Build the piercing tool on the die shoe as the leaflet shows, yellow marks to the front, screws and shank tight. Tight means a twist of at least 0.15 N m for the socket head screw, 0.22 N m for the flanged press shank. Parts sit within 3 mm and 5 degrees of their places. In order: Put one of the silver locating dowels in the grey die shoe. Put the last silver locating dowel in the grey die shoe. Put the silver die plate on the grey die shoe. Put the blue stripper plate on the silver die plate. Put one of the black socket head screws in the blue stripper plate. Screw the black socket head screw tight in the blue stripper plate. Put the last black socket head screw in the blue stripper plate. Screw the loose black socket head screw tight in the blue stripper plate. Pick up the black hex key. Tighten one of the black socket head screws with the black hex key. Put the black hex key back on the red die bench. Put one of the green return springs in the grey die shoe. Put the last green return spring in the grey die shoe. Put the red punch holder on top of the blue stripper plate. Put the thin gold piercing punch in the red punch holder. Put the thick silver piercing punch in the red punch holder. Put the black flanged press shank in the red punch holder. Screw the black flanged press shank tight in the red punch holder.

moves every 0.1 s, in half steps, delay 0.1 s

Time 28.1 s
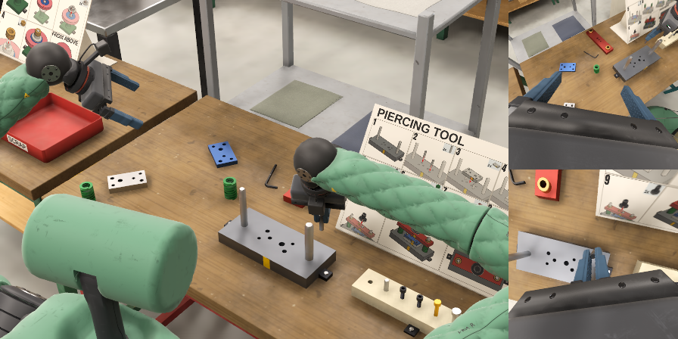C536 R523758564508594532597500477009e614713460 L427707601571565527516523404110e295743545

R403504536500490500500e439498585
R406506529502492500500
R417512520502494502500
R436516514500494502500
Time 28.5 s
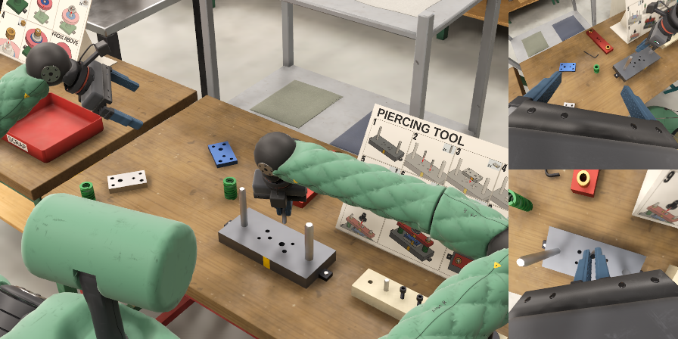C536 R503760572506594533598499483009e602712477 L427707601571565527516523404110e294743545

R461524507
R482526502
R494516497
hold
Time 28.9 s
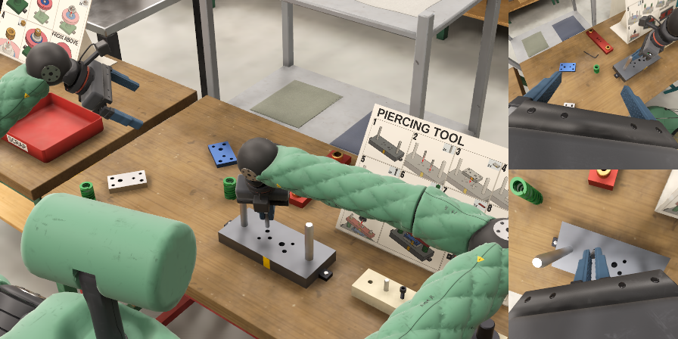C536 R495765574505595532599500485009e596715483 L427707601571565527516523404110e295743545

hold
hold
hold
hold
R502502498
